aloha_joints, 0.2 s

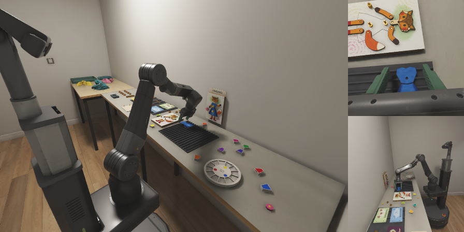R joints -8 39 68 32 67 -84, 634 131 842, 8 50 -86, 99 -16 0, 66. Torso joints 278. Base. Camera -177 -565 1342, 65 64 -40, 70 -72 -1
[-0.136, 0.685, 1.188, 0.552, 1.162, -1.470, 0.60, 0.278, 0.000, 0.000, 0.000]

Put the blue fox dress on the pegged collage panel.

[-0.138, 0.694, 1.198, 0.557, 1.143, -1.478, 0.51, 0.278, 0.000, 0.000, 0.000]
